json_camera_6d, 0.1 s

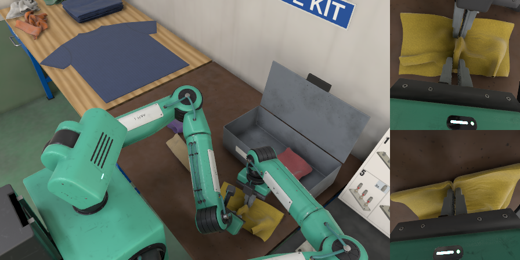R 187 253 1142, -10 79 60, 77 44 -45, 4. L 138 290 1103, 44 18 88, 74 47 -47, 12. Base. Camera 1012, -2 -70 -71
{"right": {"position": [0.187, 0.253, 1.142], "rotation": [0.626, -0.423, 0.655, 0.773, 0.442, -0.455], "gripper": 0.004}, "left": {"position": [0.138, 0.290, 1.103], "rotation": [0.502, -0.862, -0.074, 0.742, 0.473, -0.475], "gripper": 0.012}, "base": [0.000, 0.000, 0.000]}

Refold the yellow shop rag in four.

{"right": {"position": [0.187, 0.253, 1.143], "rotation": [0.627, -0.422, 0.655, 0.773, 0.442, -0.455], "gripper": 0.006}, "left": {"position": [0.138, 0.290, 1.104], "rotation": [0.505, -0.860, -0.071, 0.742, 0.475, -0.473], "gripper": 0.007}, "base": [0.000, 0.000, 0.000]}
